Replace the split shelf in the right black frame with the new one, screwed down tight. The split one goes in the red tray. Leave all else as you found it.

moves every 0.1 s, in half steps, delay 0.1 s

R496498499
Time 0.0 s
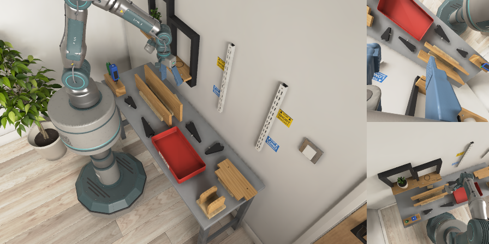C551 R484739517499600500421499561090e407620506

R503508495498490501500
R516522485493476504500
R528538476490460508500
R536548472487450509500
R537552468487444509500
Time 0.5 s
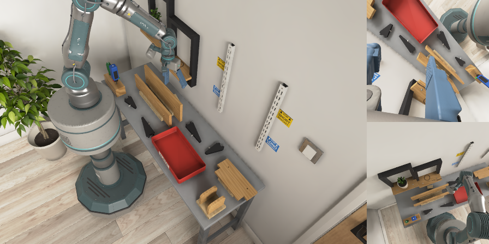C551 R488745514495600495410498543090e414623506

R537552468487444509500
R537550468487444511500
R538550470485442511500
R535544475487448509500
R527536480490460508500
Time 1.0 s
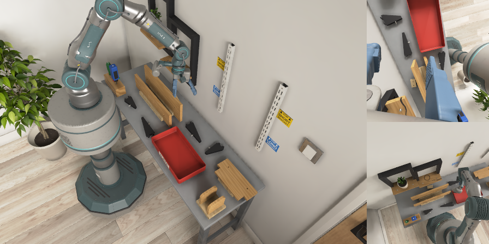C551 R499760505491598480401489492090e433632509

R516522485495474505500
hold
hold
R498496500
hold
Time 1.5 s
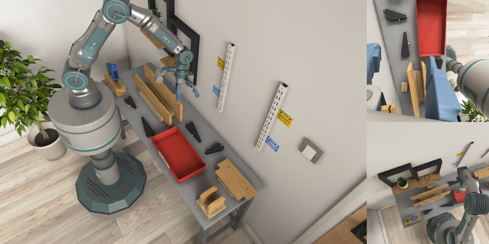C551 R502764503491597476404486477090e439636509

B499497500
B495490500
B489481500
R499498496500500500500 B484471500
B479462500
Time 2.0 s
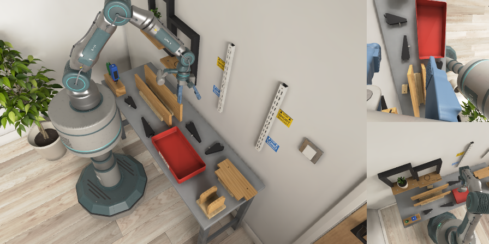C551 R505764498492597475404486477090e441637505

B475454501
B472449501
B470444500
B469441500
B468440500
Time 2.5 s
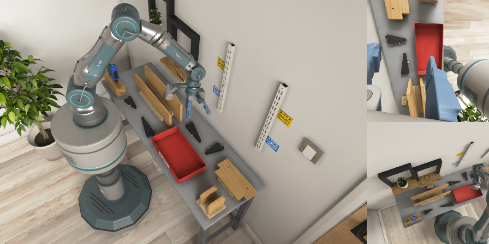C551 R517764470492597475404486477090e452637480

B468441500
B469444501
B472448501
B475453500
B478460500
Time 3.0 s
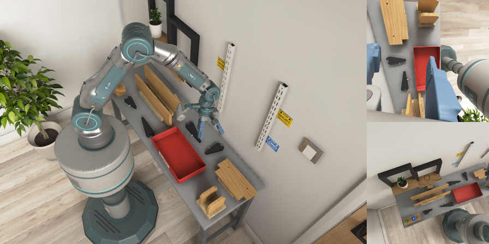C551 R531764439492597475404486477090e466637448

B483468500
B488478500
B493488500
hold
hold
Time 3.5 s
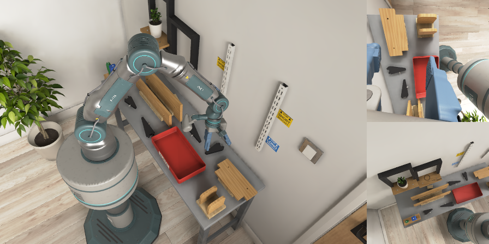C551 R537764426491597475404486477090e473637433

hold
hold
hold
hold
hold
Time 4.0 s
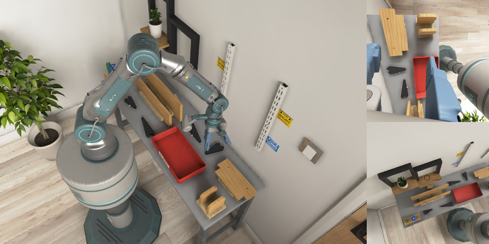C551 R537764426492597475404486477090e473637433

R479498520502500500500
R459500542503498503493
R437502567505496503500
R422504586507494504488
R411506598507492504500
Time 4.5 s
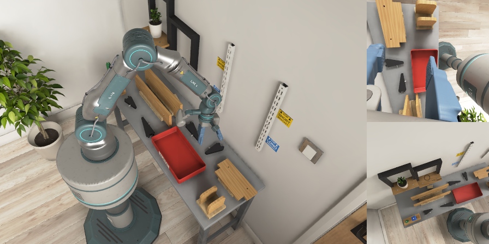C551 R527765437490597478405485474079e470634436

R408506599507492506495
R408506599509492506500
R410506600509490506495
R408506599509488504500
R408506601507486504494
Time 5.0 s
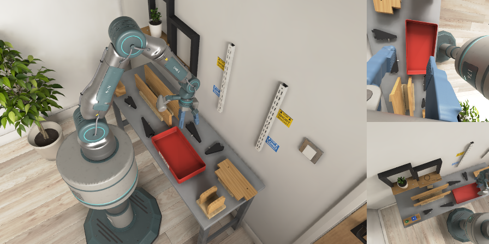C551 R504767463488598482408483466068e459630446

R408506601507486504500
R408506601509486504496
R408506599510486502500
R410506602510486502497
R408506601510486502500
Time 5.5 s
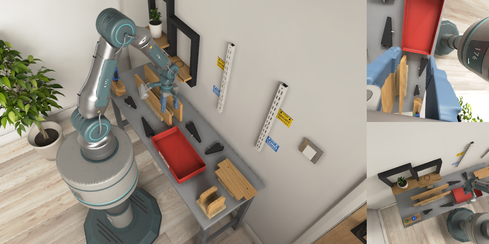C551 R480769489489598486413484453055e449629457

R410506602512486503500
R410506602512486503500
R410508602512488503500
R410508602514490503500
R410508600514492503500
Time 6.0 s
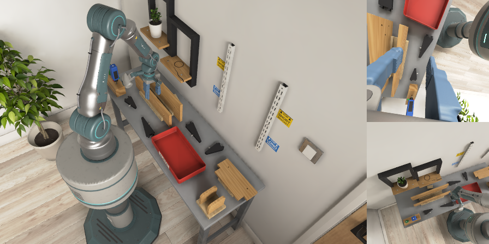C551 R457771516490599492420487442055e438631469

R410508602514492503500
R410508602514494503500
R410508602516496504500
R410508602517496506500
R412508600517498506500
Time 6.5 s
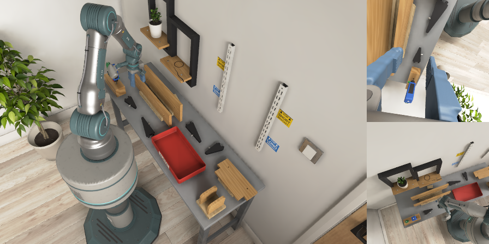C551 R433774543489599503424493436055e428635482

R412508602517500506503
R410506602517502508500
R412506602517502508500
R412506600517502508500
R412508600517504508500
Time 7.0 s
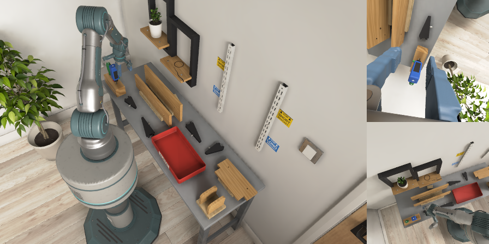C551 R410777570484597515423498436058e418644493

R415506599518506511500
R418506593518506511500
R435502573515504508503
R457500549511502507500
R480498524
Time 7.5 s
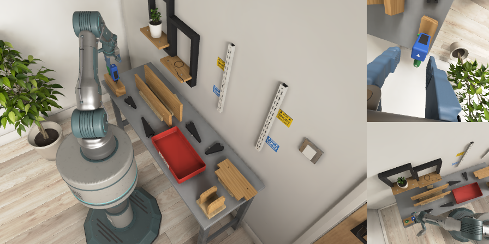C551 R390779593479594528421500439061e409654503

R494498507
hold
hold
hold
hold
hold
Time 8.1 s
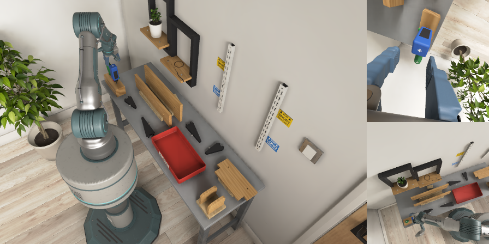C551 R388780595477593530421500439061e408656505

R501496496
R501494494
hold
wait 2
R495518497500502500500
R491542496500504500500
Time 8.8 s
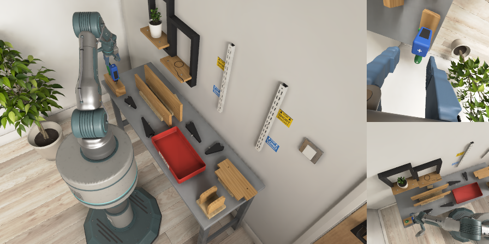C551 R389779595477593530421500439061e408656504

R493564496
R499570498
R504558501
R509536504
R508514502
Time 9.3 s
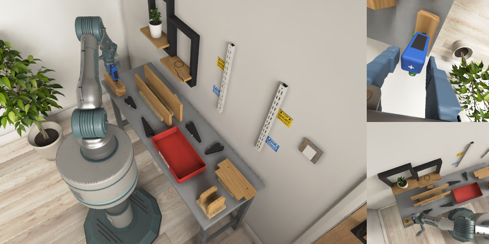C551 R387795595478593530420500440061e407665511

hold
hold
R499496498502500499469
hold
R501496496500500500500
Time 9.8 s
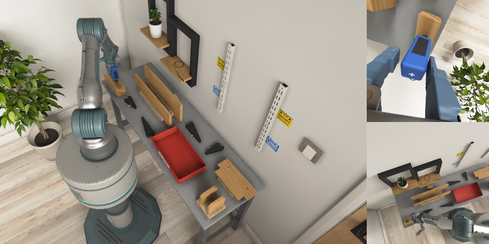C551 R388797595478593530420500440061e407667512

hold
R501498496
hold
hold
hold
R501474496
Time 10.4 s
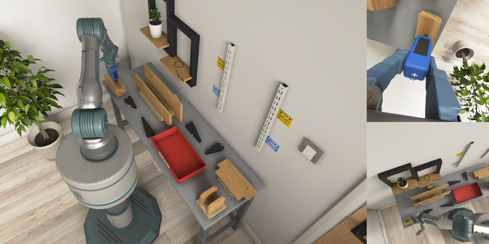C551 R388797595478593530420501440042e407666512

R501448496
R500414498
R505398495500502500500
R531398489498512501500
R562412480493522502500
